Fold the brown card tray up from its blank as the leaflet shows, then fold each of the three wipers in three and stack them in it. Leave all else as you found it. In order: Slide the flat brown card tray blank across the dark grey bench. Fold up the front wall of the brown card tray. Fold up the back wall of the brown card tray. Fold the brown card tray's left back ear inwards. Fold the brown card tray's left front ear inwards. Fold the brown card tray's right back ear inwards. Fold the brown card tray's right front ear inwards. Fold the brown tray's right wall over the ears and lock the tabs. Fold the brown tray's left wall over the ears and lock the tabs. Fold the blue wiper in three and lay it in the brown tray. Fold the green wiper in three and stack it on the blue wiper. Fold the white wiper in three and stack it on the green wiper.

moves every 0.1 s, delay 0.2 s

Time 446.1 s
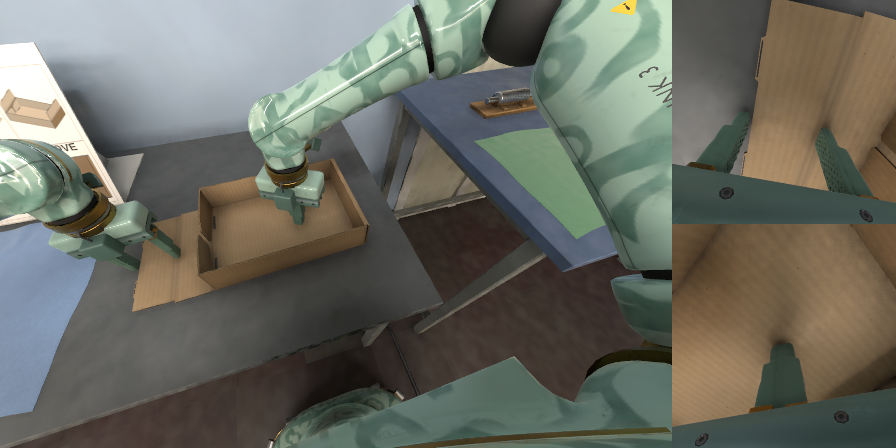C554 R482600324500600500598500478000e545511317 L415599300506600502594493533065e373540238 E483554

L503498502
L503495502
L503493502
L503491502501500498500
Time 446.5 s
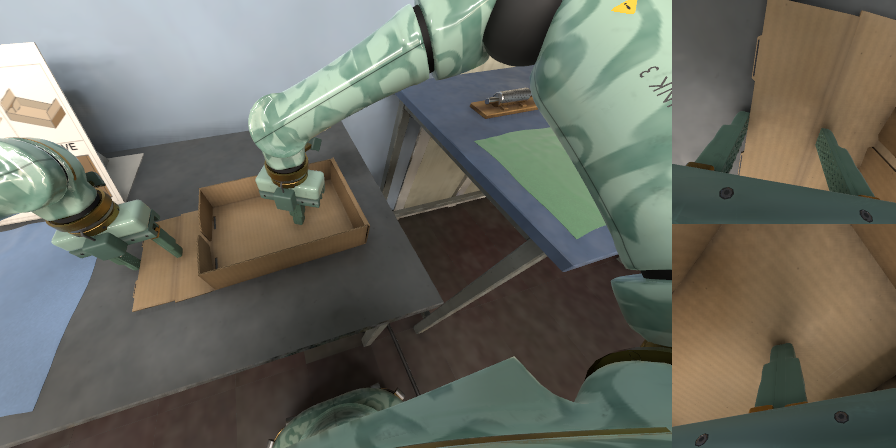C554 R482600324501600500598500478000e545511317 L415598300506600501594494533066e373540239 E483554

L503489502501500497500
L504486502501500497500
L506484503501500497500
L507482503502500496500
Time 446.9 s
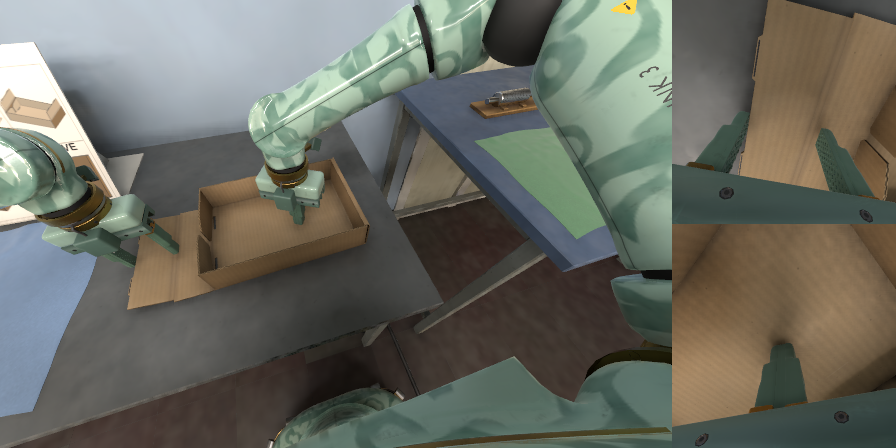C554 R482600324500600500598500478000e545511317 L415594300508600502594492533066e373538238 E483554

L508481504502500495500
L510480505502501493500
L512479505503501493500
L513480506503500493500
